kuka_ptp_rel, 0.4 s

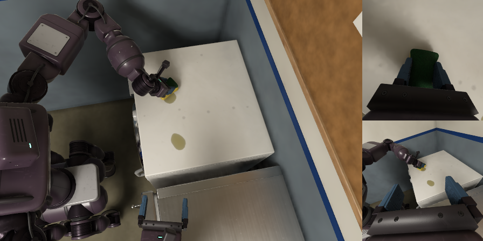R joints 51 49 17 126 -74 74 -14, 567 -202 1165, 24 94 -22, 97 -25 -2, 94. L joints 78 78 -69 125 37 -84 -76, 649 305 884, 57 31 -76, 48 -88 0, 46. Torso joints 143. Camera 593 -241 1843, 8 36 -93, 98 -19 2

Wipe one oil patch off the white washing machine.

R: PTP_REL {A1 0.08, A2 0.03, A3 -0.02, A4 -0.02, A5 -0.01, A6 -0.01, A7 0.04}
L: PTP_REL {A1 -0.37, A2 -0.28, A3 -0.23, A4 -0.07, A5 -0.61, A6 0.09, A7 0.33}
L: GRIP(45.0)
